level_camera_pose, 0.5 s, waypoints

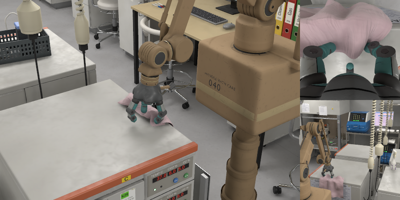R -19 770 1255, -12 99 -7, 7 -7 -100, 71, tips 0 -47 119, 40 23 119, -38 22 119. Camera 1957, 0 49 87, 100 0 0
R495693564488599493507493400071t500500500i500500500m500500500

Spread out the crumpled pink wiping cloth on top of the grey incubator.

R494693563488599492507493400082t500495501i506504501m495503500
